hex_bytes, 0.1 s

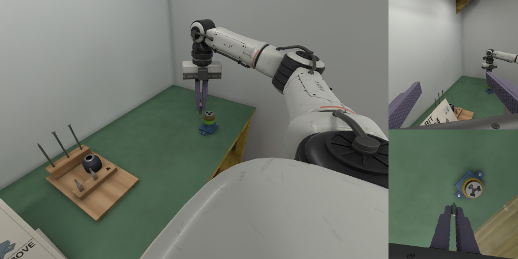R 25 372 614, 0 100 -2, 100 1 7, 10. L -358 42 -70, 9 7 99, 99 -11 -8, 128. Base. Head -58 38. Camera 514, 0 62 79, 100 0 0

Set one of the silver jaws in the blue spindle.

85187883C7F681085AFFF800800800800800800000800800800800800
